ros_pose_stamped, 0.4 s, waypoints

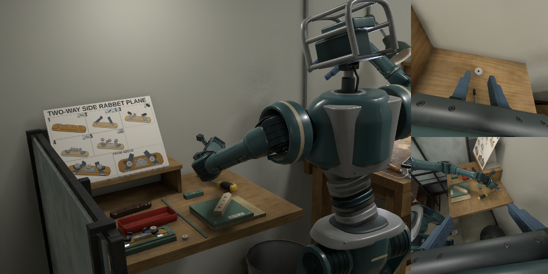R 466 -248 456, 14 80 -58, 99 -7 14, 110. L 707 189 63, 76 0 -65, 0 -100 0, 35. Base. Camera -957 913 714, 88 -40 -27, -42 -90 -5
right_pose: {position: {x: 0.4657, y: -0.2483, z: 0.4556}, orientation: {x: -0.625, y: -0.631, z: -0.376, w: 0.264}}
right_gripper: {position: 0.1100}
left_pose: {position: {x: 0.7069, y: 0.1889, z: 0.0629}, orientation: {x: 0.909, y: 0.001, z: 0.416, w: 0.002}}
left_gripper: {position: 0.0345}
base: {forward: 0.0000, left: 0.0000, turn_left: 0.000}

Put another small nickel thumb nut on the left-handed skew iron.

right_pose: {position: {x: 0.4657, y: -0.2485, z: 0.4555}, orientation: {x: -0.625, y: -0.631, z: -0.376, w: 0.264}}
left_pose: {position: {x: 0.7155, y: 0.1896, z: 0.0563}, orientation: {x: 0.909, y: 0.001, z: 0.416, w: 0.002}}
left_gripper: {position: 0.0315}
base: {forward: -0.0001, left: 0.0000, turn_left: 0.000}
